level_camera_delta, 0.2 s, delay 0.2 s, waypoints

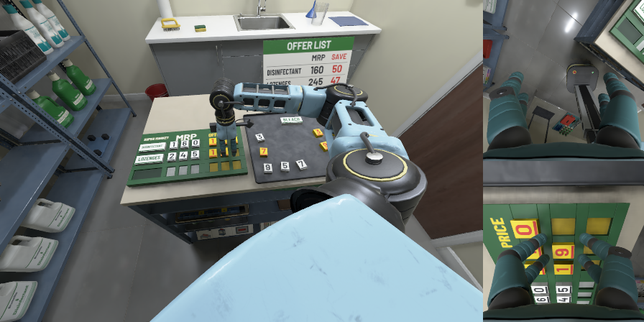R -50 474 402, 0 100 0, 12 0 -99, 46, tips 19 -31 131, 19 31 131, -19 31 131, -19 -31 131. L -478 251 73, 0 100 0, 77 0 64, 112, tips 19 66 131, 19 -66 131, -19 -66 131, -19 66 131. Base. Head -40 54. Camera 528, 0 81 58, 100 0 0

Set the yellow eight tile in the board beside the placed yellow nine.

R500480500500500500501t500499500i500500500m500500500r500500500 L500500500500500500500 B500500500
